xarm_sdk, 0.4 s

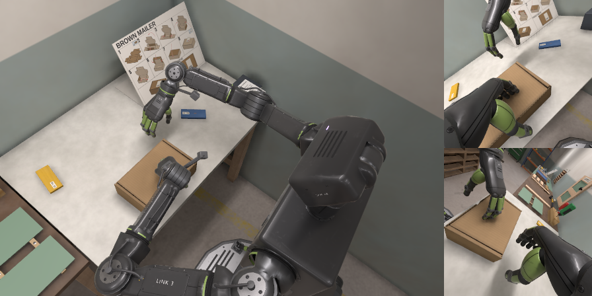R 597 -136 943, -1 0 -100, 6 100 0, 65, tips 15 6 124, 21 87 125, 4 87 125, -13 88 122, -27 88 110. L 436 -35 900, -16 -20 -97, -94 32 9, 81, tips 15 0 125, 21 -94 126, 5 -98 125, -12 -93 122, -27 -93 108. Base. Camera 120 381 1883, 22 -52 -83, -83 -55 13
right.set_servo_cartesian([597.3, -135.7, 943.1, 180.0, -0.4, 176.3])
right.set_gripper_position(580)
right.move_thumb(15.3, 6.5, 124.3)
right.move_index(21.1, 86.8, 124.9)
right.move_middle(4.3, 87.1, 125.4)
right.move_ring(-12.8, 87.9, 121.7)
right.move_little(-27.2, 88.1, 109.5)
left.set_servo_cartesian([435.6, -34.6, 900.2, 174.4, -13.9, -107.4])
left.set_gripper_position(720)
left.move_thumb(15.2, 0.4, 124.7)
left.move_index(21.0, -93.9, 125.6)
left.move_middle(4.5, -98.1, 125.0)
left.move_ring(-12.0, -93.3, 121.7)
left.move_little(-26.9, -92.8, 107.8)
base.move(0.0, 0.0, 0.0)

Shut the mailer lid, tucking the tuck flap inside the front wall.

right.set_servo_cartesian([598.2, -135.8, 942.4, 180.0, -0.4, 176.3])
right.set_gripper_position(581)
right.move_thumb(15.4, 6.6, 124.3)
right.move_index(21.2, 86.9, 124.9)
right.move_middle(4.4, 87.3, 125.4)
right.move_ring(-12.8, 88.1, 121.7)
right.move_little(-27.5, 90.0, 109.4)
left.set_servo_cartesian([432.9, -34.3, 943.4, 173.1, -13.8, -107.1])
left.set_gripper_position(685)
left.move_thumb(15.6, 0.5, 124.6)
left.move_index(21.0, -94.1, 125.6)
left.move_middle(4.3, -91.9, 124.9)
left.move_ring(-12.5, -94.3, 121.9)
left.move_little(-27.4, -94.6, 107.4)
base.move(-0.1, 0.0, 0.0)
